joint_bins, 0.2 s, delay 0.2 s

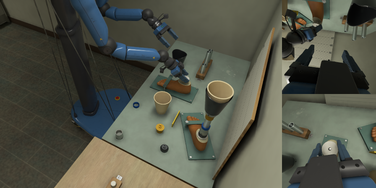R joints -16 10 69 -14 -35 20, 625 -96 132, 71 5 -70, 7 -100 0, 52. L joints -15 -13 113 15 -44 162, 514 61 281, 76 -38 -53, 45 89 1, 94. Torso joints 775. Base. Camera 491 -1100 1044, -10 67 -74, 99 15 0

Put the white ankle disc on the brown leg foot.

127 127 126 126 130 130 115 128 127 129 128 128 128 255 128 128 128 128
